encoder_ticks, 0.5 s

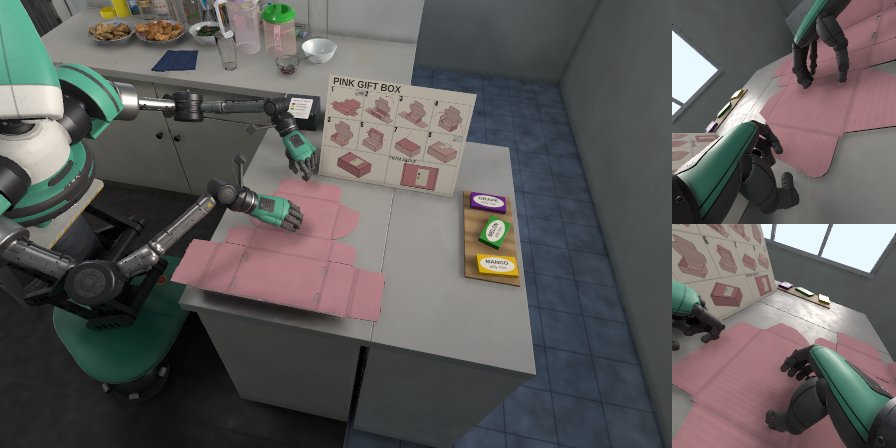R joints 77 7 -61 77 33 -65 63, 650 124 825, 4 38 -93, 99 7 8, 60, tips 15 9 124, 21 84 125, 4 84 125, -13 85 122, -26 84 111. L joints 57 48 -26 81 76 -67 -30, 651 301 814, 10 -8 -99, -77 63 -13, 17, tips 17 -24 106, 17 -69 107, 6 -43 74, -10 -40 66, -22 -39 60. Torso joints 146. Base. Camera 933 -572 1672, -12 63 -76, 98 21 2
2919,2128,1350,2922,2420,1314,2763,60,15,9,124,21,84,125,4,84,125,-13,85,122,-26,84,111,2695,2589,1757,2973,2913,1284,1707,17,17,-24,106,17,-69,107,6,-43,74,-10,-40,66,-22,-39,60,146,0,0,2048

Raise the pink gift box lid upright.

2904,2126,1344,2911,2409,1334,2762,60,15,9,124,21,84,125,4,84,125,-13,86,122,-27,87,110,2701,2572,1747,2944,2906,1290,1689,17,17,-24,106,17,-68,107,6,-44,74,-10,-40,66,-21,-39,60,146,0,0,2048
